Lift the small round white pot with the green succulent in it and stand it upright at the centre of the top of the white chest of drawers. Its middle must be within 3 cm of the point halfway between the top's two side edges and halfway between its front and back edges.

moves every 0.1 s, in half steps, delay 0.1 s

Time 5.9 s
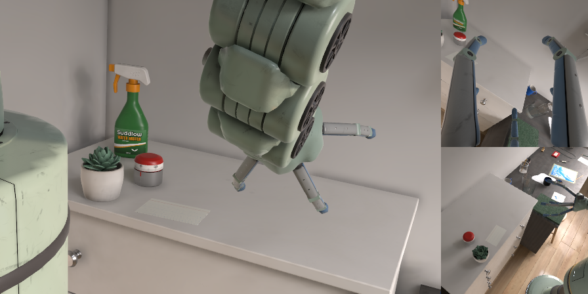C517 R528551432526531591586537463182t500400692i595469692m559581692r441581692l405469692e517478341

hold
R496502507498496499500t500506500i494502500m497495500r503495500l506502500
R490506520494490498500t500512500i489504500m493491500r507491500l511504500
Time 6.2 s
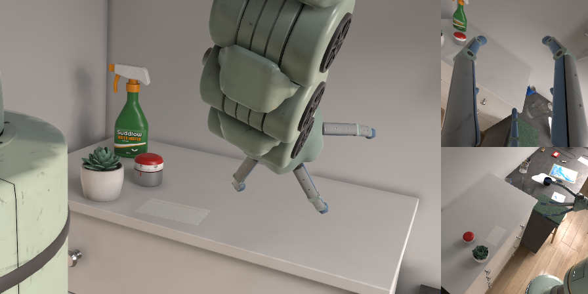C517 R528551432526532591586537463182t500400692i595469692m559581692r441581692l405469692e517478341

R483510535490482497500t500511500i489504500m493491500r507491500l511504500
R476510545487476494500t500509500i490503500m494491500r506491500l510503500
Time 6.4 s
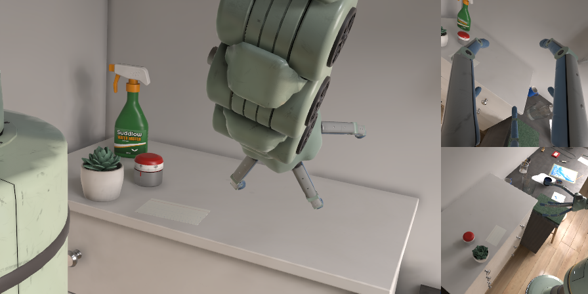C517 R527552435521534592588535467169t500409692i586472692m553574692r447574692l414472692e517477344

R467512553483474493500t500506500i490503500m494491500r506491500l510503500
R458514560480472492500t500505500i490503500m494491500r506491500l510503500
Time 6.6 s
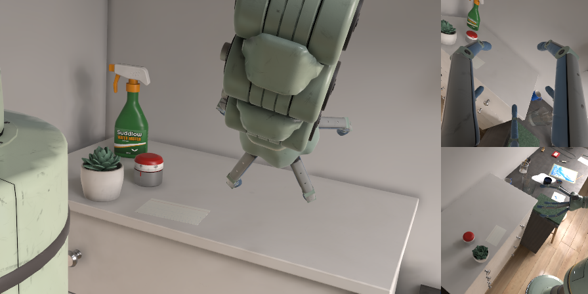C517 R523553440513538592591532474158t500414692i581474692m550569692r450569692l419474692e518475350

R450516566478470491500t500505500i490503500m494491500r506491500l510503500
R442514572478470489500t500507500i490503500m494491500r506491500l510503500
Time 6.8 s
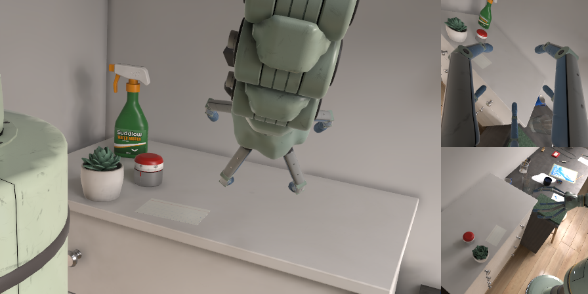C517 R518555446505544590594527481146t500418692i574476692m546563692r454563692l426476692e518472358

R433514574476472489500t500508500i491503500m494492500r506492500l509503500e464460608
R424510575475472486500t500509500i496501500m498497500r502497500l504501500e451454612
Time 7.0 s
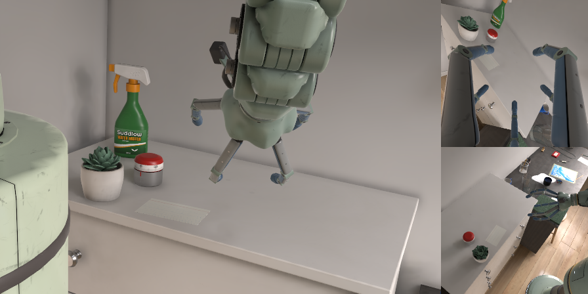C517 R512558454497551586597522490133t500422692i568478692m542557692r458557692l432478692e516468368

R419512573473474485500t500509500i497501500m498498500r502498500l503501500e440456611
R416510575475474486500t500501500i493502500m496494500r504494500l507502500e433460609
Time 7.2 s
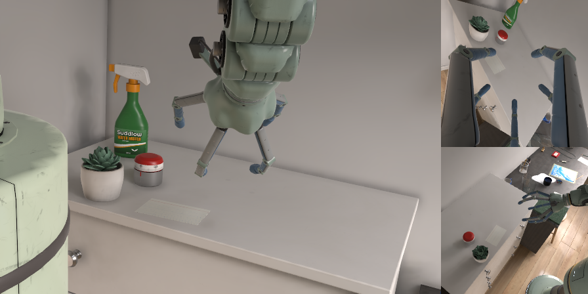C517 R503559461492559581599516498126t500428692i565479692m540555692r460555692l435479692e512464380

R412510573476474484500t500515500i472509498m483476498r517476498l528509498
R412510573474476482500t500501500i500500499m500500499r500500499l500500499
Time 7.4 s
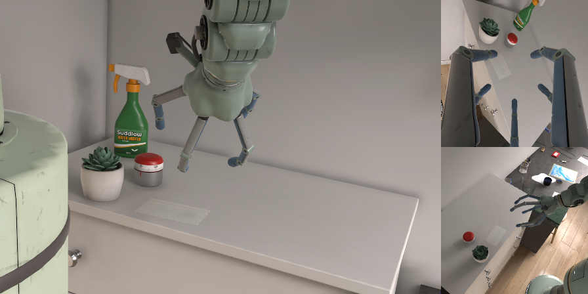C517 R494561468487566574599512506118t500430692i560480692m537551692r463551692l440480692e505460392

R409510572474476482500t500502500i508497500m505507500r495507500l492497500
R407512572474476484500
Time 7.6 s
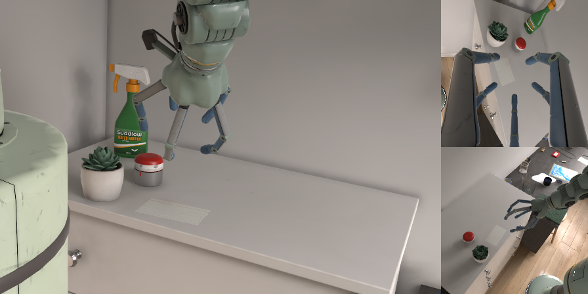C517 R485563476486573566599506514103t500436692i552483691m532544691r468544691l448483691e497456402

R412514567474478484500
R424514564476482482500
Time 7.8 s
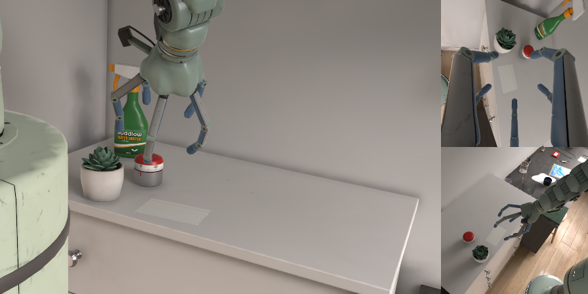C517 R475564482484580558597503523119t500434692i562480692m539553692r461553692l437480692e488454413

R425516559480482483500e364496594
R425518559481484486500e380512576
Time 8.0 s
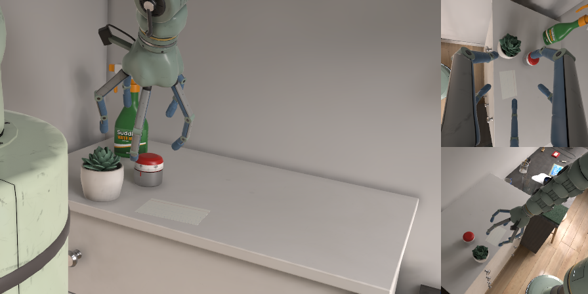C517 R467567488485586549596499529119t500434692i563480692m539553692r461553692l437480692e473452425

R431522554483486486500e400522561
R437528548487488488500
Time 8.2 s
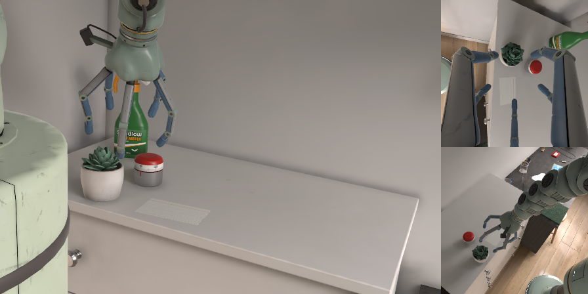C517 R459569494487590542594497535120t500434692i563480692m539553692r461553692l437480692e460453433

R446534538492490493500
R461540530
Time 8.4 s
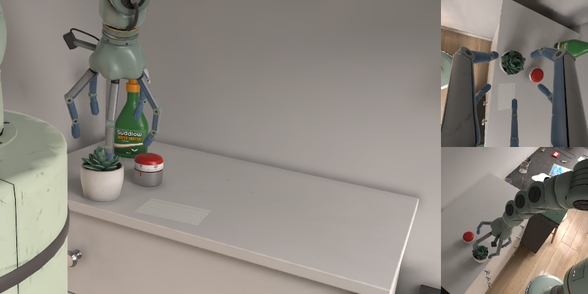C517 R452572498489592537592495540120t500434692i563480692m539553692r461554692l437480692e450457439

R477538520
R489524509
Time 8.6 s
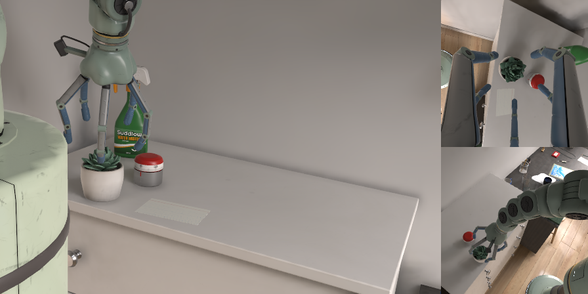C517 R449576501489593536591495541120t500434692i563480692m539553692r461554692l437480692e445461442

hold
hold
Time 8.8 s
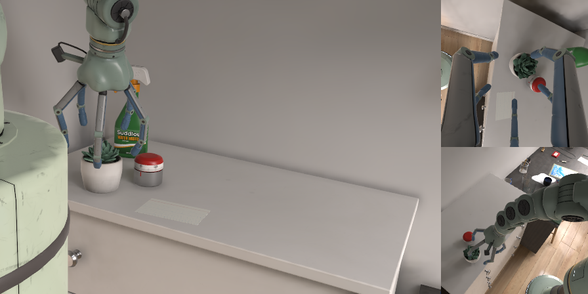C517 R448578502489593536591495541120t500434692i563480692m539553692r461554692l437480692e445463443

hold
R496494513501500496500
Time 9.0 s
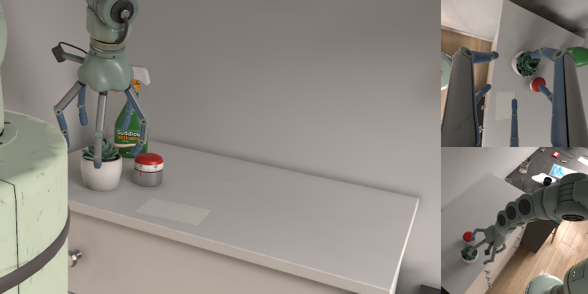C517 R448578502489592537591495541120t500434692i563480692m539553692r461554692l437480692e445463443

R489486528503500490500
R484486539504500487500
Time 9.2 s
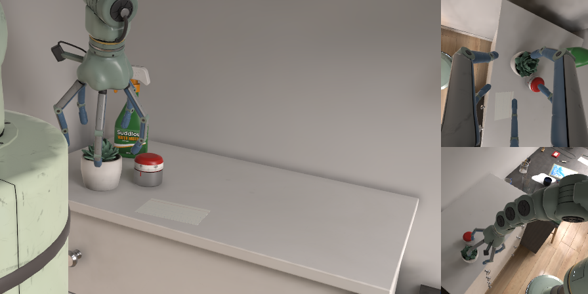C517 R447577504491592537591493541120t500434692i563480692m539553692r461554692l437480692e444463443

R485494543502502486500
R486504544504502489500
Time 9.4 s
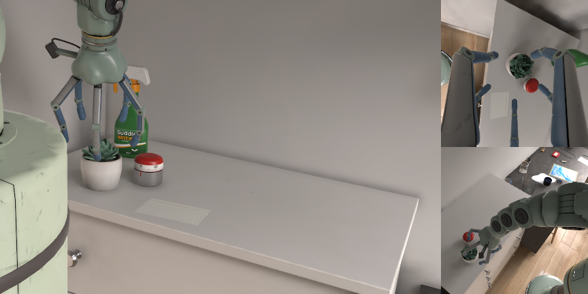C517 R446576508496593538591488540120t500434692i563480692m539553692r461554692l437480692e440464443

R488512540503500490500
R490510526504500495500
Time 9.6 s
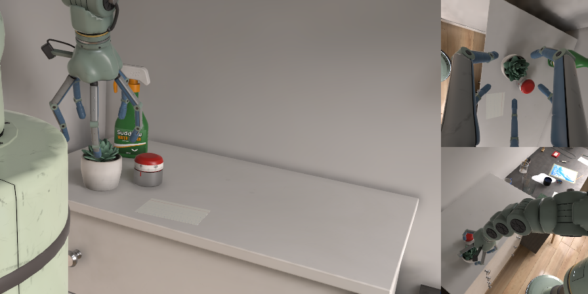C517 R445576513500592538590483540120t500434692i563480692m539553692r461554692l437480692e437467444

hold
hold
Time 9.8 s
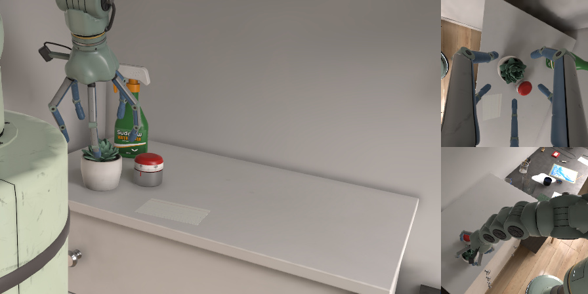C517 R444577515502592539590481540120t500434692i563480692m539553692r461554692l437480692e436470445

hold
hold
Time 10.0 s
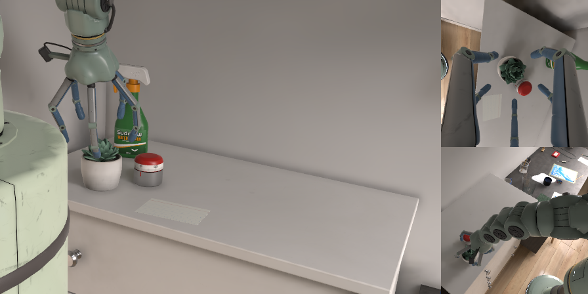C517 R444577515502592539590482539120t500434692i563480692m539554692r461554692l437480692e436470445

R501522504t500508500i496501500m497496500r503496500l504501500
R500542508
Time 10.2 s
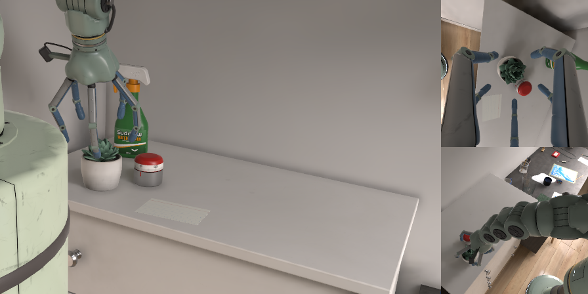C517 R444577515501592540590482539119t500434692i563480692m539553692r461553692l437480692e436470445

R500558513i496501500l505501500
R500562513t500500499i495501500m497496500r503496500l505501500
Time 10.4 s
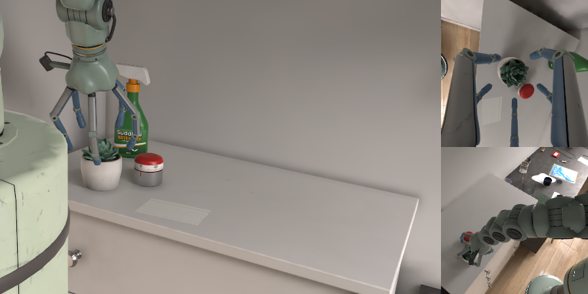C517 R444583516502592539590482540109t500441692i560481692m536550692r464550692l440481692e438473447

R500564508m497496500r503496500l505501500
R499554510t500499500i495501500m497496500r503496500l505502500
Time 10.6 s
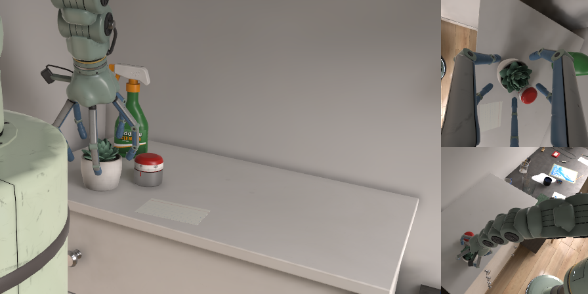C517 R444589517502592539590482540106t500441691i557481692m535548692r465548692l443481692e440478449

R500542508t500503500i495502500m497496500r503496500l505502500
R500530508t500505500m497496500r503496500l505502500
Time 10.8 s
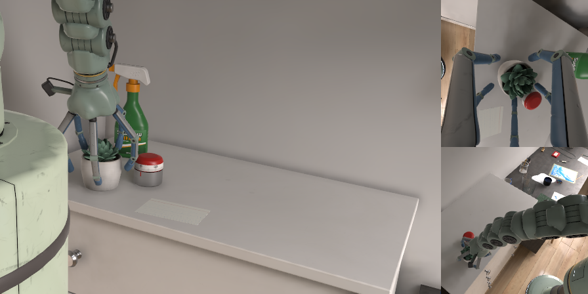C517 R444595518501592539590482540103t500441691i555482692m533546692r467546692l446482692e441483451

R501518504i495502500m497496500r503496500l505502500
Rt500505500i495502500m497496500r503496500l505502500
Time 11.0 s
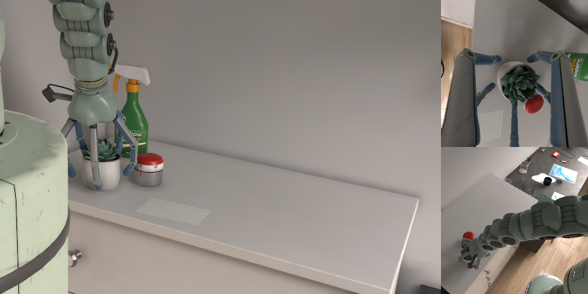C517 R444598519501592539590482540096t500444691i552483692m532543692r468543692l449483692e442485453

Rt500505500i495502500m497496500r503496500l505502500
Rt500505500i495502500m497496500r503496500l505502500
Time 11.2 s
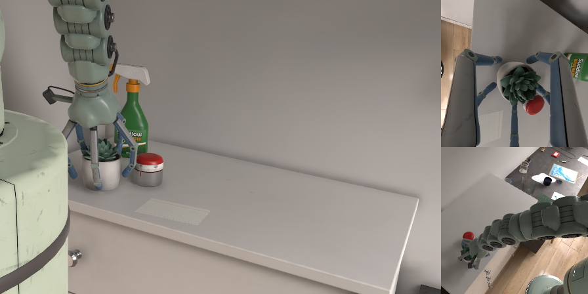C517 R444598519501592539590482540091t500447691i549484692m530541692r470541692l452484692e442486453

Rt500505500i495502500m500500499r503496500l505502500
Rt500505500i495502500m500501500r503496500l505502500
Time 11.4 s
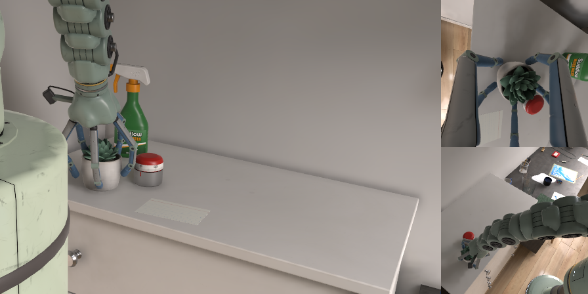C517 R444598519501592540590482540086t500450691i546485692m529540692r472539692l455485692e442486453

Rt500505500i495502500r500499500l505502500
Rt500504500i500500499l500500499
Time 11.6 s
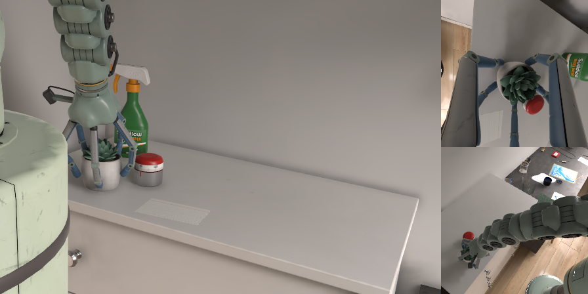C517 R444598519501592540590482540084t500454691i545485692m530541692r472538692l457486692e442486453

Rt500504500l499500500
Rt500505500
Rt500501500i498501500m499498500r501498500l502501500
Rt500508498i487504498m492489498r508489497l513504497
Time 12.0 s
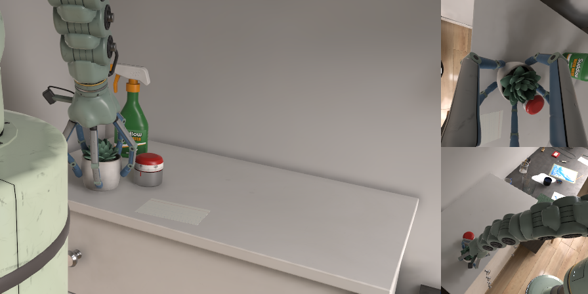C517 R444598519501592539590482540081t500457691i545486691m529541692r472538692l457486691e442486453

R500500500t500516496i476508495m485480495r515479494l524508494
Rt500521495i470510493m482475493r519474492l529509493
hold
Rr518476493
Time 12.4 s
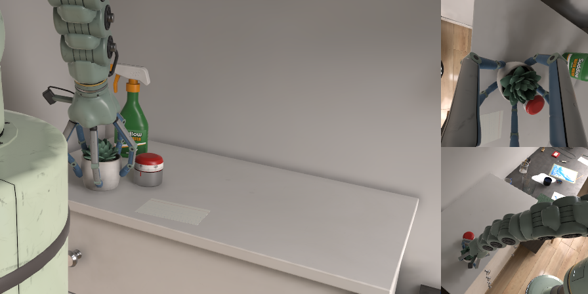C517 R444598519501592539590482540078t500458691i544486691m529539691r473537691l458486691e442486453

hold
R499496502
hold
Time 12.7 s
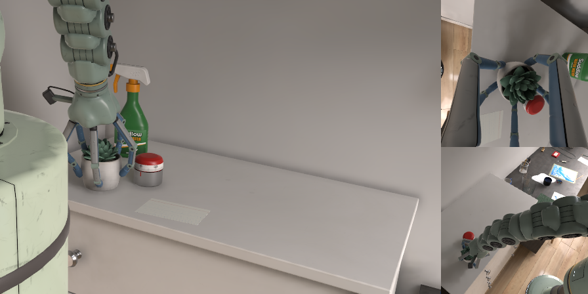C517 R444598519501592539590482540078t500458691i543486691m529539691r473537691l459487691e442486453

hold
hold
R500482500
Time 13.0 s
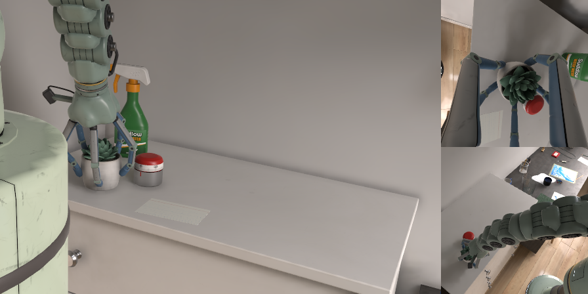C517 R444598519501592539590482540078t500458691i543486691m529539691r473537691l459487691e442486453

R500464500
R500444500
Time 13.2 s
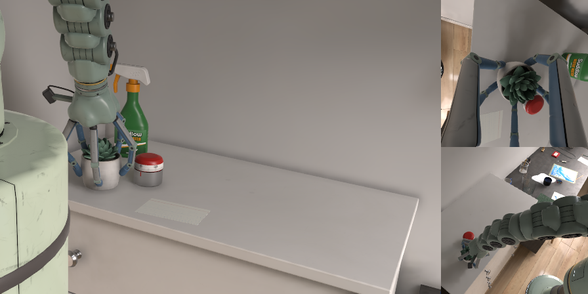C517 R444597519501592539590482540078t500458691i543486691m529539691r473537691l459487691e442485453

R502434501
R504432501
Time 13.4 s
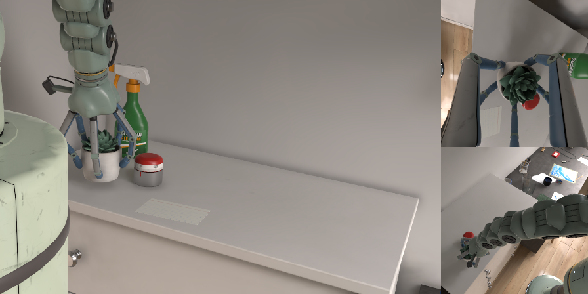C517 R444592519501592540590482540078t500458691i543486691m529539691r473537691l459487691e441481451

R503442499
R501464498
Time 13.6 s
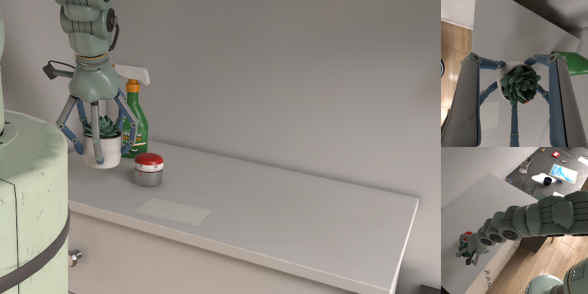C517 R445584519501592540590481539078t500458691i543486691m529539691r473537691l459487691e440476450

R500484500
hold
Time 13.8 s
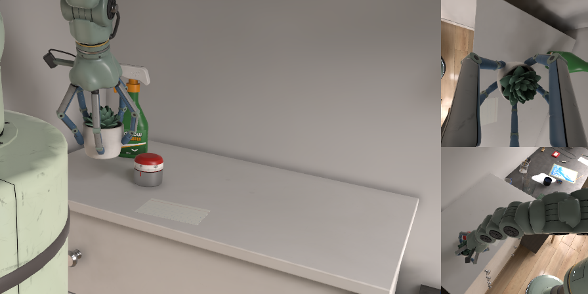C517 R445580519501592540590482540078t500458691i543486691m529539691r473537691l459487691e440473449

hold
hold
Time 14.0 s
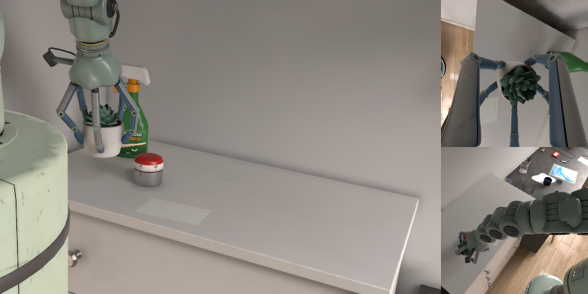C517 R445580519501592540590482540078t500458691i543486691m529539691r473537691l459487691e440473449

hold
R502500501m484476494l527508493
hold
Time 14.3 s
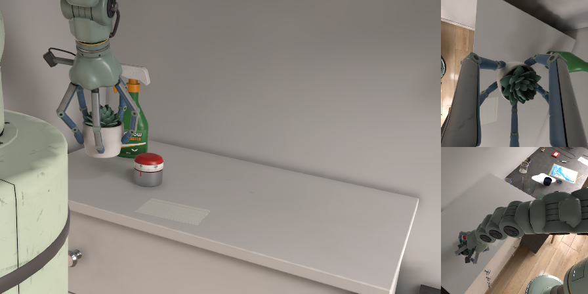C517 R445580519501592540590482540078t500458691i543486691m529539691r473537691l459487691e440473449

hold
hold
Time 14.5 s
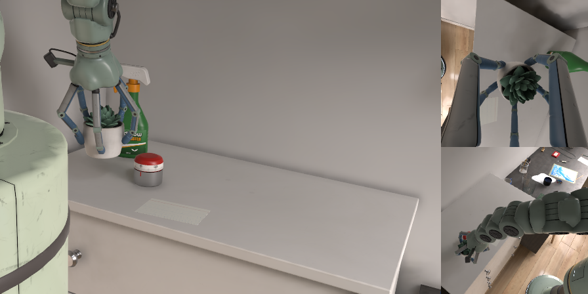C517 R445580519501592539590482540078t500458691i543486691m529539691r473537691l459487691e440473449

R520474496500502500500t500520495m484476494l527508494
R542452494500506500500m484476494l527508494
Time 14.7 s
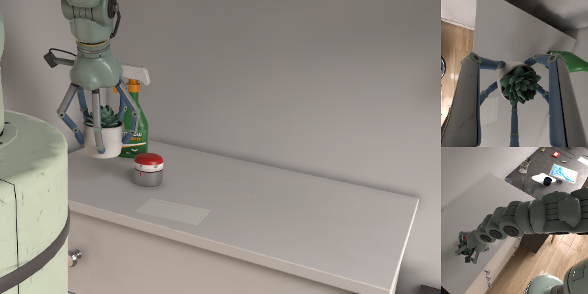C517 R445580519501592539590482540078t500458691i543486691m528539691r473537691l459487691e440473449

R570448497500510500500m484476494l527508493
R588462500500512500500m484476494l527508493
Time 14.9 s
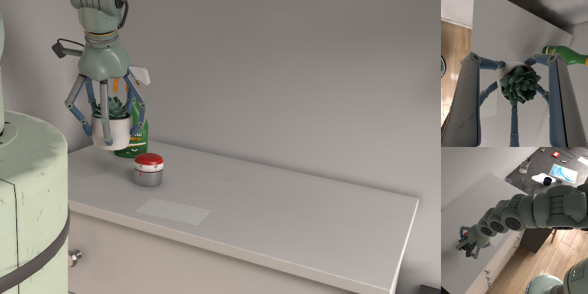C517 R451574518502592540591482537078t500458691i543486691m528539691r473537691l459487691e442469448

R605478507501514498500m484476494l527507493
R612490510501516498500m484476494l527507493
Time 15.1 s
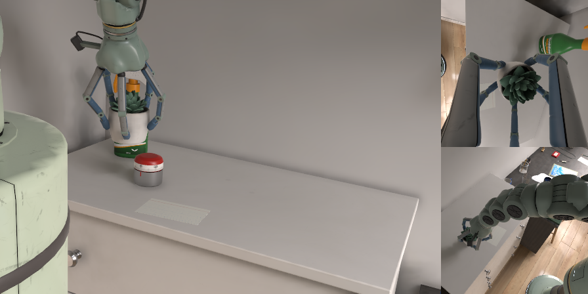C517 R461571519504592539593482533078t500458691i543486691m528539691r473537691l459487691e447466447

R613504514500518500500m484476494l527507493
R609518519500518500500m484476494l527507493
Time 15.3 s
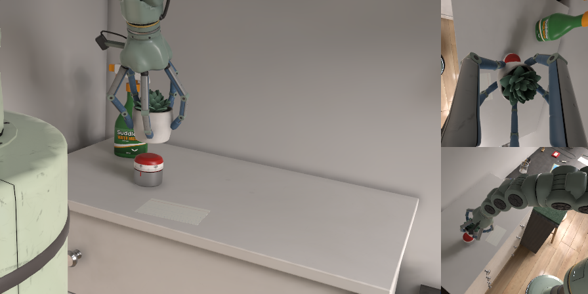C517 R473570520507592539594481527078t500458691i543486691m528539691r473537691l459487691e455467448

R605536520500518500500m484476494l527507493
R599544524503516499500m485476494l527507493
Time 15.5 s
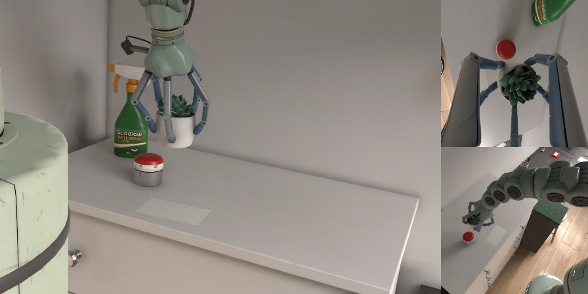C517 R484573522509592538596482521078t500458691i543486691m529539691r473537691l459487691e464470449

R587560525503514499500m485476494r518477493l527507493
R573570521502514501500m485476494r518477493l527507493
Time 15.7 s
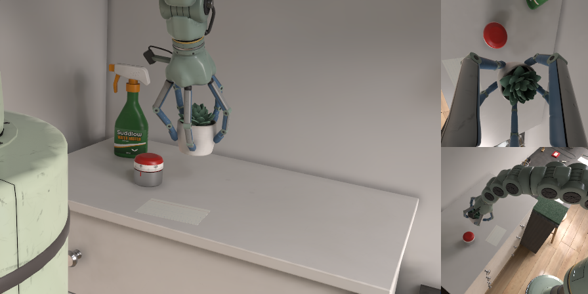C517 R495579524512592537597482516078t500458691i543486691m529539691r473537691l459487691e472477451

R555566519504512499500m485476494r518477493l527507493
R535560515504508499500m485475494r518477493l527507493
